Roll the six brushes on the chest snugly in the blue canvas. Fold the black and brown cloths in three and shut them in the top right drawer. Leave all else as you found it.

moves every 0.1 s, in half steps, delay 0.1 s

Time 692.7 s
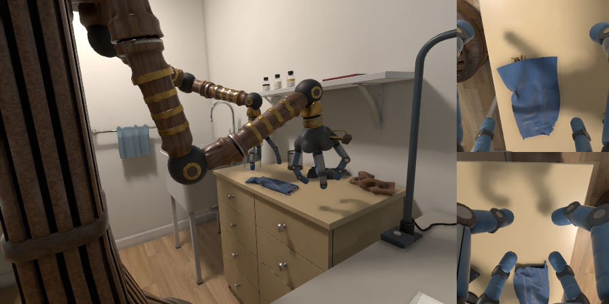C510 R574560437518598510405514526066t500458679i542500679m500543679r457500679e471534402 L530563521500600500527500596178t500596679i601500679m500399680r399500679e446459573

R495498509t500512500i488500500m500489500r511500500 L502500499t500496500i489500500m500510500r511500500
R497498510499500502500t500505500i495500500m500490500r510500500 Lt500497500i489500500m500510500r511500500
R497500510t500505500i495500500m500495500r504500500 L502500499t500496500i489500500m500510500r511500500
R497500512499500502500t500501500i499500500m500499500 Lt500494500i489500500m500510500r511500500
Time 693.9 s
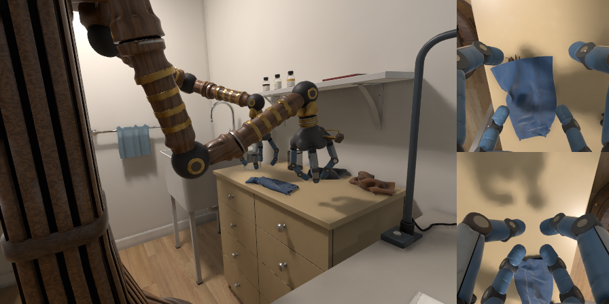C510 R572561447513599508404511526037t500471679i528500678m500528678r471500678e472532409 L533564522500600500527501596114t500571679i559500679m500437679r440500679e448460572

R494500521499500504500t500499500 L502502499t500488500i487500500m500513500r513500500
R496500522 L502502499t500488500i487500500m500513500r513500500
R496502520499500502500 L502504501t500488500i487500500m500513500r513500500
R494502519498500501500 L502504501t500488500i487500500m500514500r513500500
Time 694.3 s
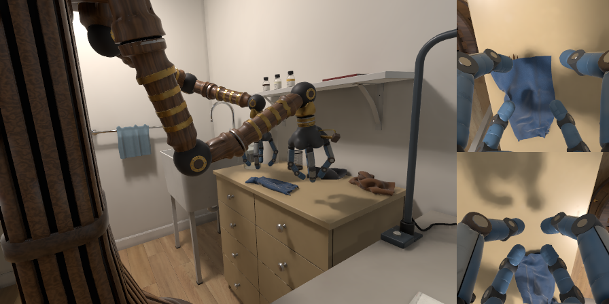C510 R571561451512599507404509526040t500470679i529500679m500530679r470500679e473530412 L534565522500600500527501596087t500558679i546500679m500451680r453500679e448461571

R494500521497500503500 L500502500t500487500i487500500m500514500r513500500
R494500521 L501502498t500487499i487500499m500514499r513500499
R494502519499500502500 L501504498t500487500i494500499m500512499r507500499
R494502519499500502500 L501504498t500488500i494500499m500507499r506500499
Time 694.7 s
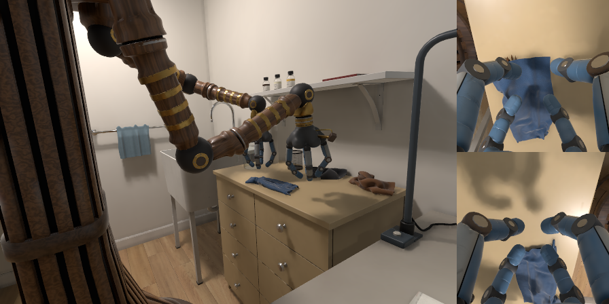C510 R570562456509599505404508526040t500470679i529500679m500530679r470500679e473529415 L535566522500600500527501596051t500539679i530500679m500469679r469500679e449461570

R494502519499500504500 L500502500t500488500i497500500m500504500r504500500
R494502519 L502502501t500499499i496500499m500504499r504500499
R494502519499500502500 L502504501t500497498i491500497m500509497r509500497
R494502521499500502500 L501504498t500497500i499500500m500501500r501500500
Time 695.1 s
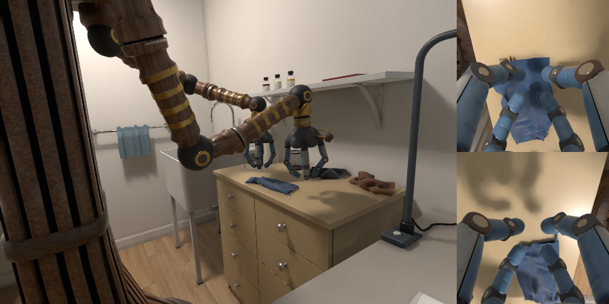C510 R569563461508600504404506526040t500470679i529500679m500530679r470500679e474528417 L535567523500600500527500596038t500531678i527500678m500474679r473500678e449462570

R494500521499500502500 L501504498t500496500i498500499m500502499r502500499
R494500521499500502500e505488526 L501504498t500495499i496500498m500504498r504500498
R494502521499500502500 L501504498t500499500i503500501m500497501r497500501
R493502523499500502500 L501504498t500499500i499500500m500501500r501500500
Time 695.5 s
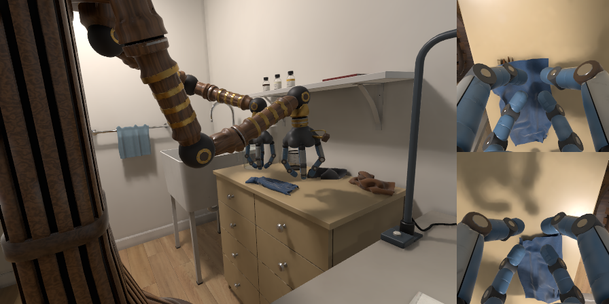C510 R568563466506600504404505526040t500470679i529500679m500530679r470500679e474526421 L535569523500600500527500596028t500526677i522500676m500478677r478500676e449463570

R495502524498500501500 L501504498t500501501i505500502m500495502r495500502
R495502524499500502500 L501504498t500499500i499500500m500501500r501500500
R493502523499500502500 L501506498t500500501i503500502m500497502r497500502
R494504521499500502500 L501506498i502500501m500498501
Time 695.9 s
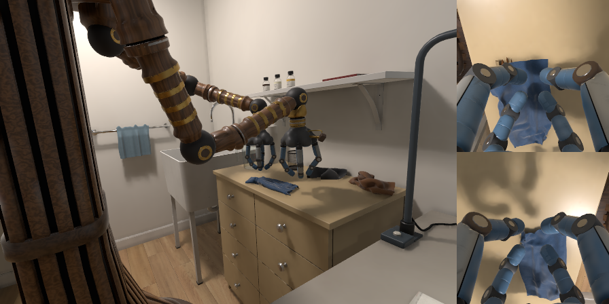C510 R567564472504600502404503526040t500470679i529500679m500530679r470500679e475525424 L536570523500600500527501596031t500526678i525500678m500476678r475500678e449464569

R494504521499500502500 L501504498
R494504519499500502500 L501504498
R495504517499500502500 L499506498
R495504515499500502500 L499506498
